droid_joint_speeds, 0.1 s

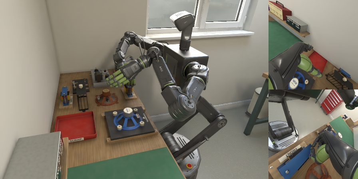R joints 107 47 -112 115 130 -57 -64, 344 -104 95, 0 -1 -100, -43 90 -1, 0, tips 17 34 106, 19 54 108, 6 44 65, -10 42 58, -22 41 52. L joints 81 48 -50 131 42 -103 132, 499 173 322, 66 -51 -56, -61 -79 1, 96, tips 15 12 123, 21 -106 124, 4 -106 125, -13 -107 122, -28 -104 102. Torso joints 318. Base. Camera 625 978 698, -24 -84 -49, -96 27 2

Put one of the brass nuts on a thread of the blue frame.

[0.00, 0.00, 0.00, 0.00, 0.00, 0.00, 0.00, 1.00, -0.005, -0.030, 0.016, -0.008, 0.020, 0.012, 0.000, 0.000, 0.000, 0.000, 0.000, 0.000, 0.000, 0.000, 0.000, 0.00, 0.00, 0.00, 0.00, 0.00, 0.00, 0.00, 0.00, 0.000, 0.000, 0.000, 0.000, 0.000, 0.000, 0.000, 0.000, 0.000, 0.000, 0.000, 0.000, 0.000, 0.000, 0.000, 0.000, 0.000, 0.000, 0.00]
